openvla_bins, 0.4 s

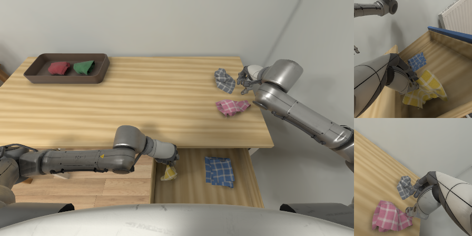R 288 -138 665, 0 41 91, 0 -91 41, 36, tips 14 25 134, 25 77 135, 7 77 135, -11 77 131. L -32 188 636, 10 55 83, -99 6 8, 0, tips 17 -42 135, 26 -57 136, 7 -56 137, -11 -51 131. Base. Head 0 56. Camera 1458, 0 -56 -83

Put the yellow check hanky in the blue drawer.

128 128 128 128 128 128 88 128 128 128 128 128 128 128 128 128 128 128 128 124 133 136 128 111 140 1 128 128 128 128 128 128 128 128 128 128 128 128 128 128 128 128 128
